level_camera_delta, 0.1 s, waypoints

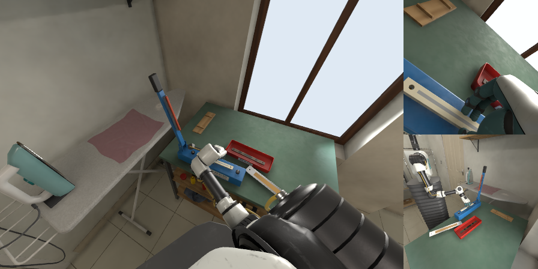R 70 703 476, 2 100 2, 45 -2 89, 15, tips 15 30 124, 24 61 125, 6 60 125, -10 43 56, -22 42 51. Base. Head -33 46. Camera 793, 0 72 69, 100 0 0

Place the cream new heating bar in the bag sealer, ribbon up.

R500501502497501502486t500513496i499495499m500492497r500499500l500500500 B501500500 E503499
